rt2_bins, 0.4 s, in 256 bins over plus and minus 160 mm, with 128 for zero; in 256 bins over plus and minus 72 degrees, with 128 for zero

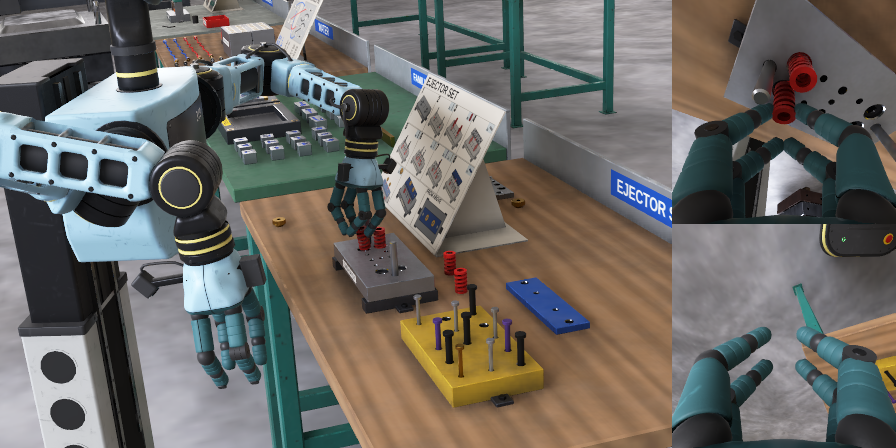R 270 -451 1020, 14 0 -99, 0 100 0, 22, tips 19 -19 131, 19 19 131, -19 19 131, -19 -20 131. L 327 257 913, -13 -16 -98, 77 -64 0, 15, tips 19 16 130, 19 -16 131, -19 -7 127, -19 7 127. Base. Camera 521 -1387 1521, -13 93 -34, 99 11 -8

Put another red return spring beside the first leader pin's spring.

0 128 128 128 128 128 128 204 128 128 128 128 128 128 128 128 128 128 128 128 127 127 127 123 131 128 253 128 128 128 128 128 128 128 128 128 128 128 128 128 128 128
